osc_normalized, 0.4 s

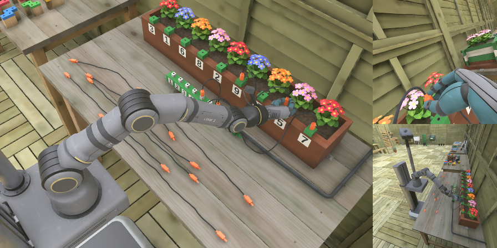R 734 -221 215, 90 29 -32, 34 -94 9, 8, tips 13 29 105, 19 49 106, 3 49 106. Base. Camera 12 -546 1035, 40 45 -79, 75 -66 0

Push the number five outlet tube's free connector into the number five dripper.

[0.023, -0.006, -0.001, 0.030, -0.032, -0.028, 1.00, 0.000, -0.036, 0.018, 0.002, 0.024, 0.011, -0.002, 0.012, 0.006, 0.000, 0.000, 0.000]
